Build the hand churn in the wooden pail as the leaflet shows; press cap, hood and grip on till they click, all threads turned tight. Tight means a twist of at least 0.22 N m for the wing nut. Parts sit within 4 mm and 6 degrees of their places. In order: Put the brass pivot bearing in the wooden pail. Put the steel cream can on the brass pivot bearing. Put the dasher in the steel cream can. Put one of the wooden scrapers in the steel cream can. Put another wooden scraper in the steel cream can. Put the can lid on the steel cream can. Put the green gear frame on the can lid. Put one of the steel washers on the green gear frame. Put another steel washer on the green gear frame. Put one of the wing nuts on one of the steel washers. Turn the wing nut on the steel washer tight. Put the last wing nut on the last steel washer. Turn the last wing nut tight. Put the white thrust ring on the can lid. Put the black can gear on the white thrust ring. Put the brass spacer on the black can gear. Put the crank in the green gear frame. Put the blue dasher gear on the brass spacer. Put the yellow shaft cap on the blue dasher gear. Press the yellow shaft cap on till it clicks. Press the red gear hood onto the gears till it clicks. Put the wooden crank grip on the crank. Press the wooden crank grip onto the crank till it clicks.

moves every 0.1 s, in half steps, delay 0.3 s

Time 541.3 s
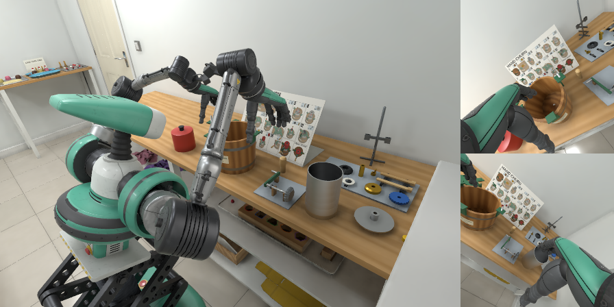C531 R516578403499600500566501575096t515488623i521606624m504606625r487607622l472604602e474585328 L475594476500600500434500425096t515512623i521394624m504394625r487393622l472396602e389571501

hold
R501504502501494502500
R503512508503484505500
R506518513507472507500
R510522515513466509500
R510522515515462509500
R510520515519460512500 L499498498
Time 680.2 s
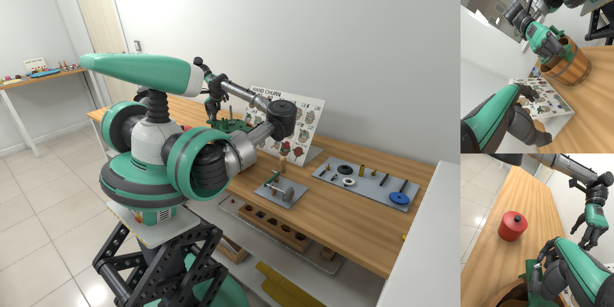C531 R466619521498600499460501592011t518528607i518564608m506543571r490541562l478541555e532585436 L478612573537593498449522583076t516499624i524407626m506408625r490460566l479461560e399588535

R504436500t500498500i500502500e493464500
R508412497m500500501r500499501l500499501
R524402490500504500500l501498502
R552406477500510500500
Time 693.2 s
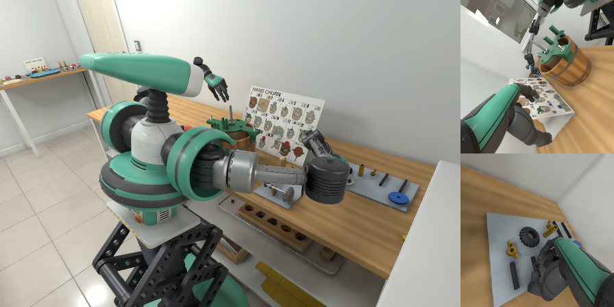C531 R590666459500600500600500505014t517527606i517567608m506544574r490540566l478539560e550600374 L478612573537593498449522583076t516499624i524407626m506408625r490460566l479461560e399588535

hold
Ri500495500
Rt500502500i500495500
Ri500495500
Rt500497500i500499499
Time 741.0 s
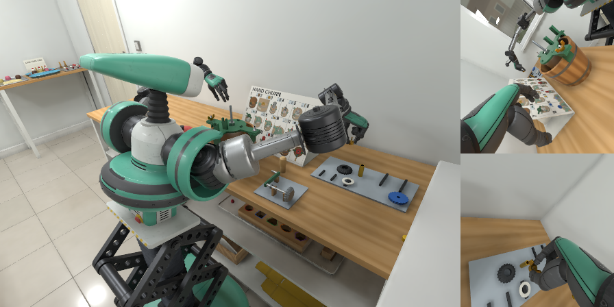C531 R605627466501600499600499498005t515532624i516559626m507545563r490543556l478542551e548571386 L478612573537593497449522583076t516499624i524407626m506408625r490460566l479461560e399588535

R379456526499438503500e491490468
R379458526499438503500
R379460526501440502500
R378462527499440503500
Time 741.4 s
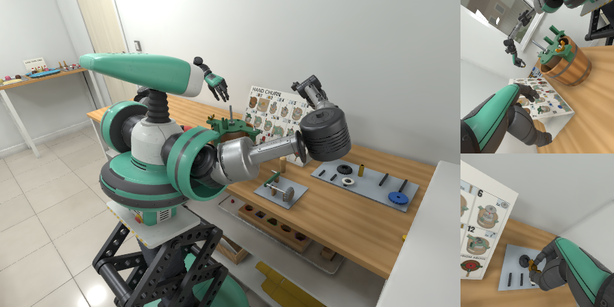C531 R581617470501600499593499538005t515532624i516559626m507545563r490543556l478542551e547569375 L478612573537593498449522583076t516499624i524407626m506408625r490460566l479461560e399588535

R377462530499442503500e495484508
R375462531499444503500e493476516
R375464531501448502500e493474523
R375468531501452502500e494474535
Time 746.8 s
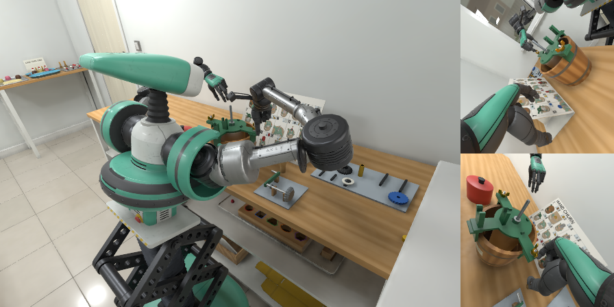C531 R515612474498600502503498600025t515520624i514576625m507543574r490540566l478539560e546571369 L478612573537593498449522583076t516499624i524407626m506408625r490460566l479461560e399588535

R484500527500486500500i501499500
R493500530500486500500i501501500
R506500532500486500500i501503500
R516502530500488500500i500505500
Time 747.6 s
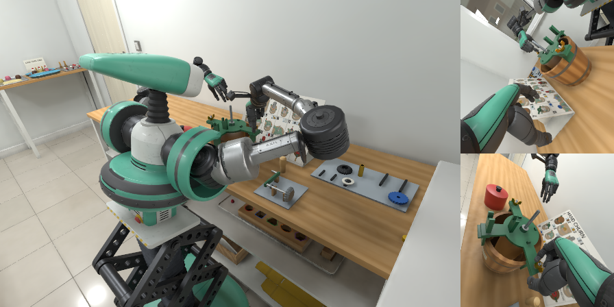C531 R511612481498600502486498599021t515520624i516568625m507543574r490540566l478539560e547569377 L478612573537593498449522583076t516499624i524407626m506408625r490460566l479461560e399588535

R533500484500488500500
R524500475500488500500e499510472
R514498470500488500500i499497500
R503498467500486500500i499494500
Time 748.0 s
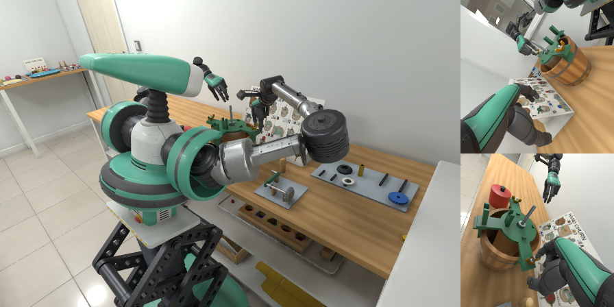C531 R518612482498600502475498597026t515520624i515578626m507543574r490540566l478539560e548571377 L477612573537593498449522583076t516499624i524407626m506408625r490460566l479461560e399588535

R492500472500486500500i500493500
R483500477500488500500i501491500
R474500485500488500500i502492499
R471500495500486500500i502493499
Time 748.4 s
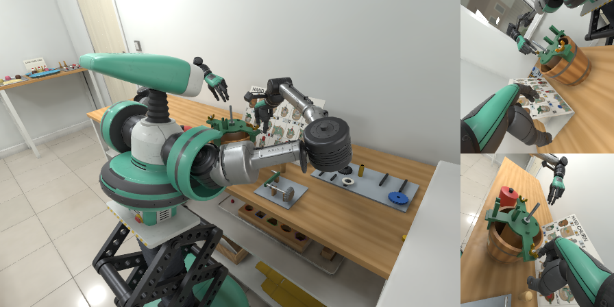C531 R520612478498600502468498595027t515520624i514580626m507543574r490540566l478539560e548574372 L478612573537593498449522583076t516499624i524407626m506408625r490460566l479461560e399588535

R471500506500486500500i502495499
R473500517498486501500i501498500
R481500526498486501500i500501500
R491500531500486500500i500504501
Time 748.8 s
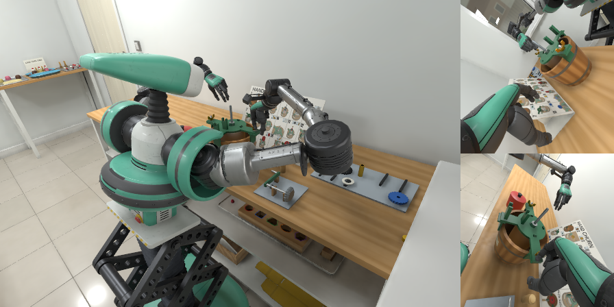C531 R516612475497600502459497591022t515520624i515570625m507543574r490540566l478539560e548575371 L478612573537593498449522583076t516499624i524407626m506408625r490460566l479461560e399588535

R504500533500488500500i500506501
R513500532500488500500i500507501
R523500526500488500500i499508501e501496528
R531500519502486499500i499507501
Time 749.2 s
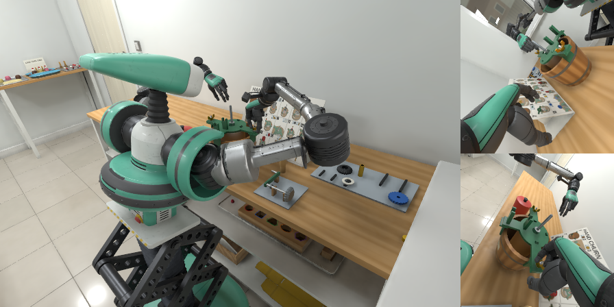C531 R513612480497600501450498587020t515520624i516567624m507543574r490540566l478539560e549573377 L478612573537593498449522583076t516499624i524407626m506408625r490460566l479461560e399588535

R536500508502488499500i498506501
R536500496500488500500
R534500486500488500500i499499500
R526500477500488500500i499497500
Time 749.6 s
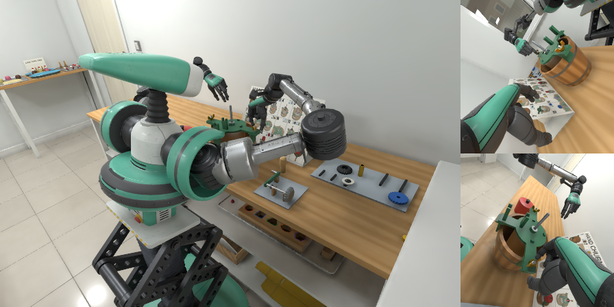C531 R516612484497600501443498582024t515520624i516575626m507543574r490540566l478539560e549573383 L477612573537593498449522583076t516499624i524407626m506408625r490460566l479461560e399588535

R513500473500488500500i500495499
R502500470500488500500i500493499
R492500472500486500500i501492499
R482498476500486500500i501492499
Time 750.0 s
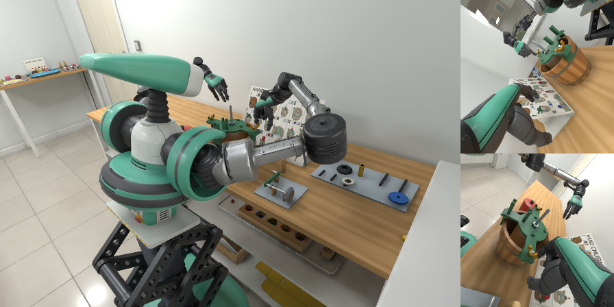C531 R523613481496600501435497576027t515520624i514580626m507543574r490540566l478539560e550576382 L477612573537593498449522583076t516499624i524407626m506408625r490460566l479461560e399588535

R474498485500486500500i502494499
R469500496499486498500
R469500508499486498500i501499500
R473500517498486501500i501501501e501492532
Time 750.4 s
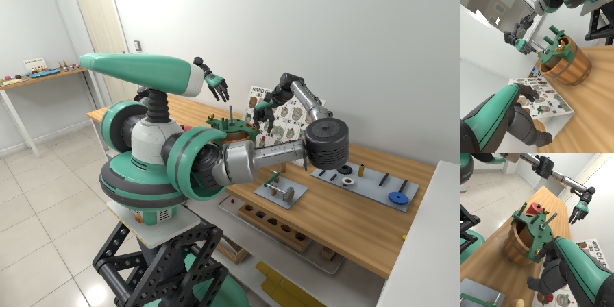C531 R521612477496600501429497570023t515520624i514572625m507543574r490540566l478539560e550577379 L478612573537593498449522583076t516499624i524407626m506408625r490460566l479461560e399588535

R481502526498488501500i500503501e500490538
R490502532500488500500i500505501e499492543
R501502535502488499500i499506501e499498543
R511500533500486500500i499507501e499502543
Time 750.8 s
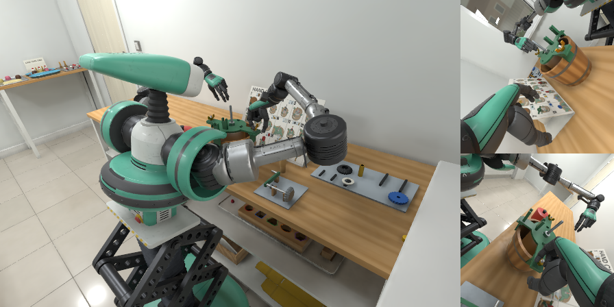C531 R516612478497600500423497564021t515520624i516567624m507543574r490540566l478539560e550576383 L478612573537593498449522583076t516499624i524407626m506408625r490460566l479461560e399588535

R523500528500488500500i499507501e498500534
R530500521500488500500i499506501
R535500511502488499500
R535498499502488499500i499499500
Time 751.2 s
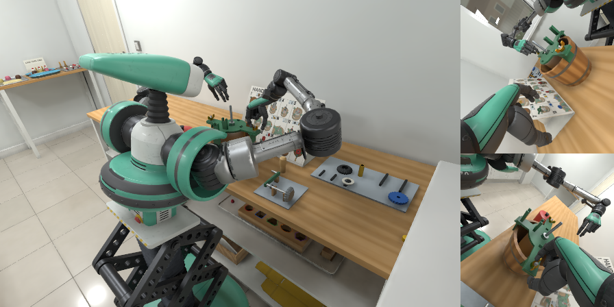C531 R515613484496600499417498556022t515520624i516571625m507543574r490540566l478539560e550576391 L477612573537593498449522583076t516499624i524407626m506408625r490460566l479461560e399588535

R530498488500488500500i499497500
R522500479500488500500i499495499
R516500480500490500500i500493499
Ri501492499
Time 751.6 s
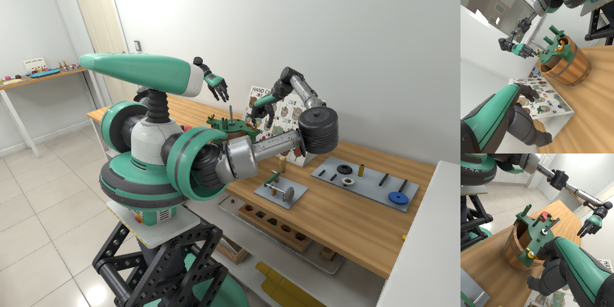C531 R522613486497600499412497547027t515520624i515579626m507543574r490540566l478539560e550576395 L477612573537593498449522583076t516499624i524407626m506408625r490460566l479461560e399588535

Ri501493499
Ri501495500
hold
R497500492500496500500i501498500
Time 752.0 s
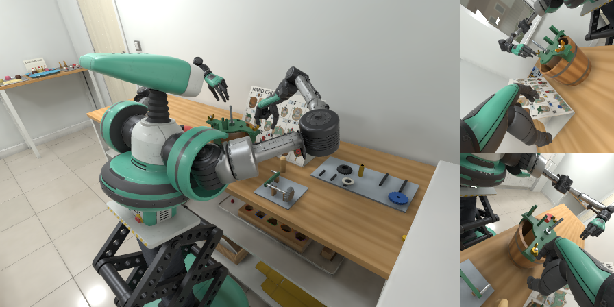C531 R525613483496600499410497543024t515520624i514574625m507543574r490540566l478539560e550578394 L478612573537593498449522583076t516499624i524407626m506408625r490460566l479461560e399588535

R495500482500492500500
R488500474500488500500
R482500476500486500500i501499500
R476500484500486500500
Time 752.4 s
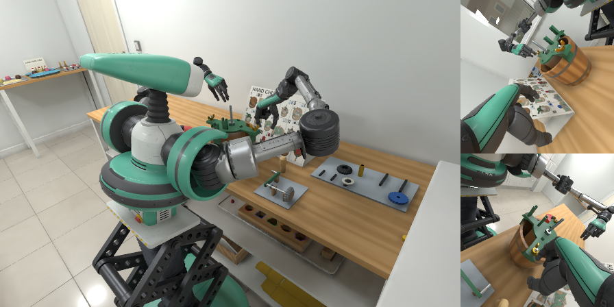C531 R525613483496600499409497541023t515520624i514573625m507543574r490540566l478539560e550578394 L478612573537593498449522583076t516499624i524407626m506408625r490460566l479461560e399588535

R469500496500486500500e498492511
R467500507500486500500i501502500
R470500516500488500500
R478500526500488500500i500505500
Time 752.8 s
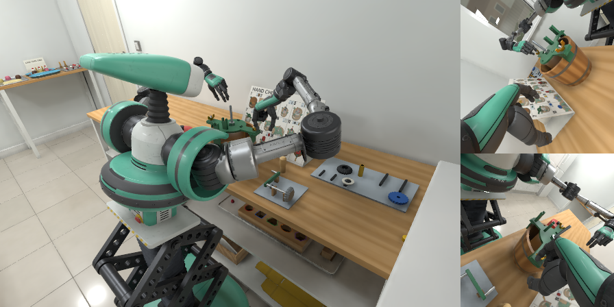C531 R521613479496600499406497533022t515520624i515570625m507543574r490540566l478539560e550578392 L478612573537593498449522583076t516499624i524407626m506408625r490460566l479461560e399588535

R488500534500488500500i499506501
R499500536500486500500i499507501
R510500534500488500500
R519500530500488500500
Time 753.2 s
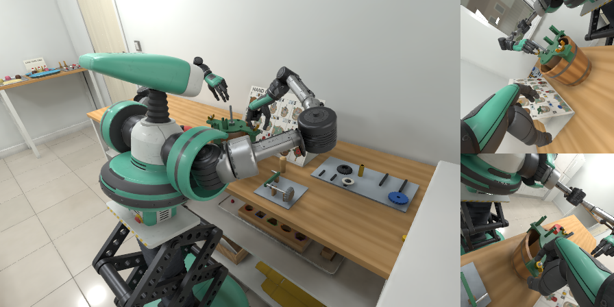C531 R516613482496600499403497524022t515520624i516570625m507543574r490540566l478539560e549577398 L478612573537593498449522583076t516499624i524407626m506408625r490460566l479461560e399588535

R528500522502488499500i498501500
R531500511502488499500i498499500
R532500499500488500500i499497500e496498512
R529500489499488498500i500495500e498496504
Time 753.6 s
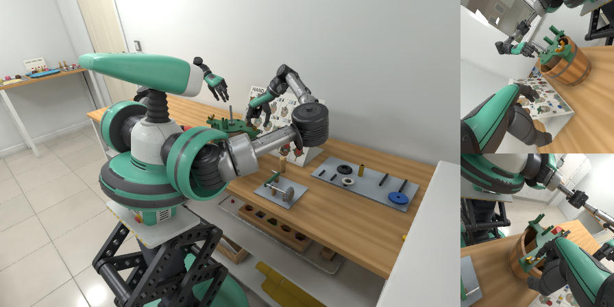C531 R518613488496600498401496516025t515520624i516577626m507543574r490540566l478539560e547578407 L477612573537593498449522583076t516499624i524407626m506408625r490460566l479461560e399588535

R523500481499486498500i501493499e500494496
R513500475500486500500i501492499e504502491
R502500473500486500500e505504485
R502498485500490500500i501494500e501500494
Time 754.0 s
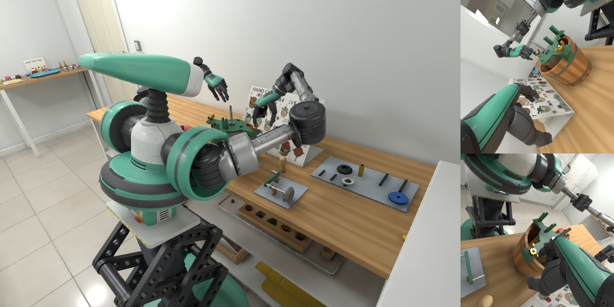C531 R524613488497600498400497506026t515520624i514579626m507543574r490540566l478539560e546578410 L477612573537593498449522583076t516499624i524407626m506408625r490460566l479461560e399588535

R511498507i502496500
R516490521i501498500
R509476518i500502500
R473472503i499500500
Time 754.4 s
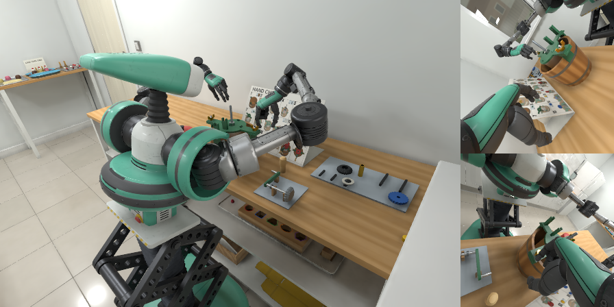C531 R526613485497600498400497498022t515520624i515571625m507543574r490540566l478539560e547578408 L478612573537593498449522583076t516499624i524407626m506408625r490460566l479461560e399588535

R421480491t501508499i501493499m499500499r500500499l501500499
R409494487t500501500i500501500m499500500r501500500l501500500e503492486
R445504492t501508499i501493499r500500499l500500499e502496492
R485506498t500498501i499504501r500500501l500500501e501498497
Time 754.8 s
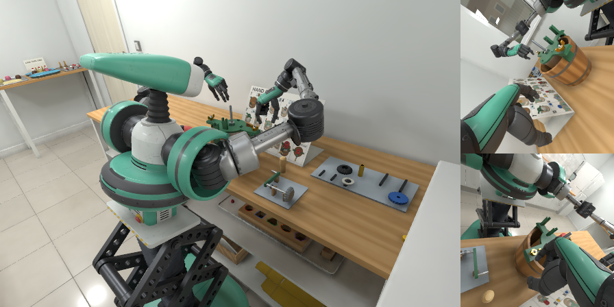C531 R524609487497600497400497498022t515520624i515571625m507543574r490540566l478539560e546577412 L478612573537593498449522583076t516499624i524407626m506408625r490460566l479461560e399588535

R500506500
hold
hold
hold
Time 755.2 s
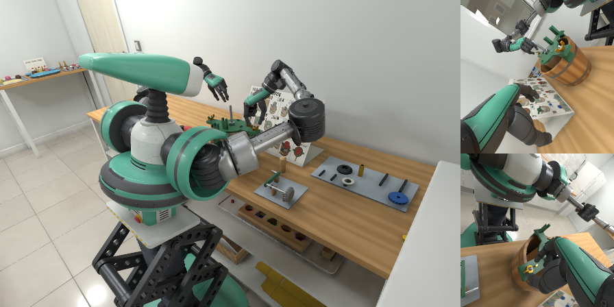C531 R514610486497600498400497498016t515525624i516568625m506543574r490540566l479539560e546576410 L477612573537593498449522583076t516499624i524407626m506408625r490460566l479461560e399588535

R500508500501494497500t500503499i500496499l500500499
R500518500502488496500t500508499i500492499m500500499r500500498l500500498
R499524498502484496500t500502500i500497500m500500501r500500499l500500499
R499522498502486496500t500505499i500495499m500500499r500500499
Rt500498500i500502500m500500501r500500501l500500501
